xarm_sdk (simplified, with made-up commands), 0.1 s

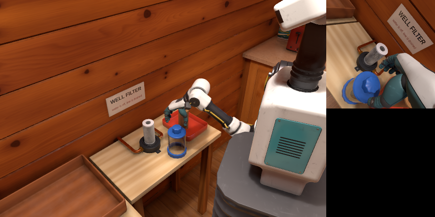R 426 -264 200, 0 0 -100, 100 0 0, 75, tips 15 2 125, 21 92 126, 4 92 126, -13 93 122, -28 92 108. Base. Camera 59 612 956, 36 -73 -58, -91 -42 -4
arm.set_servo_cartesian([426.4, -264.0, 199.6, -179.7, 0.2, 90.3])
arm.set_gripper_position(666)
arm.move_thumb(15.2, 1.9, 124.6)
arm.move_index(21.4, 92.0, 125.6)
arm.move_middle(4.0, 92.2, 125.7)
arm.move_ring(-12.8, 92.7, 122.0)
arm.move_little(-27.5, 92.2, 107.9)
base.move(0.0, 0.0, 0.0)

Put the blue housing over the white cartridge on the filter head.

arm.set_servo_cartesian([425.9, -263.9, 172.3, -179.8, 0.3, 90.2])
arm.set_gripper_position(557)
arm.move_thumb(15.3, 7.9, 124.6)
arm.move_index(21.4, 87.0, 125.7)
arm.move_middle(3.9, 85.5, 125.7)
arm.move_ring(-12.8, 87.7, 122.0)
arm.move_little(-27.6, 86.2, 108.9)
